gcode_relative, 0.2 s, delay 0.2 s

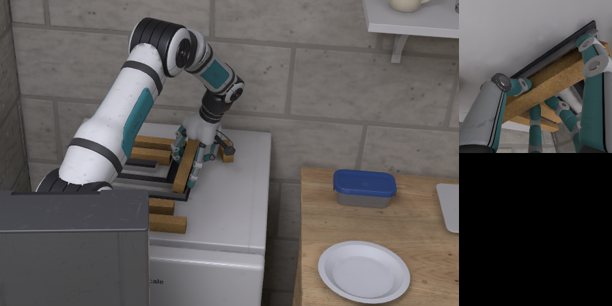R 653 -218 901, 12 36 -93, 18 91 37, 29, tips 0 -24 147, 89 -29 144, 14 17 146, -13 17 146, -89 -29 145. Base. Camera -1000 -148 2016, 83 -9 -55, -8 -100 5

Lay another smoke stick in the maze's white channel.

G91 G1 X1.0 Y2.8 Z-3.2 A-7.0 B1.5 C-0.3 S14.1
